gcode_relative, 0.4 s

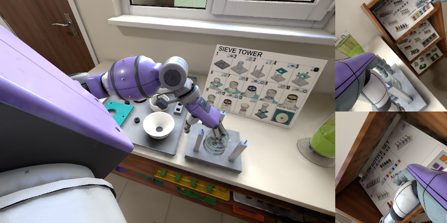R 264 -315 94, 98 21 0, 21 -98 0, 96, tips 15 -12 123, 21 106 124, 4 106 125, -13 107 122. L 390 177 131, 1 -1 -100, -42 91 -2, 77, tips 15 -1 125, 23 -93 126, 6 -93 125, -10 -40 65. Base. Head 50 46. Camera 149 61 499, 45 53 -72, 76 -65 0

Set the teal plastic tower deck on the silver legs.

T2 G91 G1 X1.1 Y2.7 Z45.2 A0.0 B0.0 C0.0 S77.9
